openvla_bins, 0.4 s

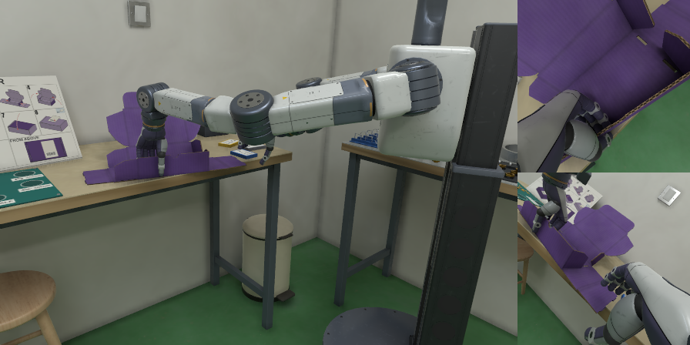R -20 -61 1205, -44 79 43, -77 -58 28, 70, tips 15 4 125, 22 89 126, 4 89 125, -13 89 122, -28 91 108. L -285 -1 1117, 12 99 0, 45 -5 -89, 0, tips 15 -40 122, 21 -53 121, 5 -55 121, -12 -61 120, -28 -59 109. Camera 1186, 3 -95 -31

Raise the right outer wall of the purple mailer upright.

147 179 144 140 124 134 185 128 128 128 128 128 128 128 128 128 128 128 128 128 128 128 128 128 128 128 128 128 0 128 128 128 128 128 128 128 128 128 128 128 128 128 128 128
